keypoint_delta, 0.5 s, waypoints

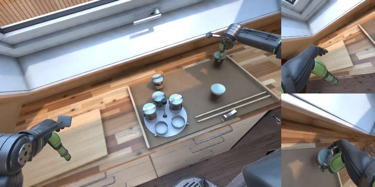R 402 608 746, 2 100 -1, 39 0 92, 47, tips 15 5 124, 15 90 126, 7 45 63, -10 42 56, -22 42 51. L -319 414 171, 0 100 0, 53 0 -85, 96, tips 15 12 123, 21 -106 124, 4 -106 125, -13 -107 122, -28 -104 102. Base. Camera 720, -12 77 63, 99 16 0

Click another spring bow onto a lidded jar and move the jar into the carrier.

R486362485520500510484500490t502532496i502467496m500499500r499500500l501499501 L500500500500500500500500500t500500500 B500500500
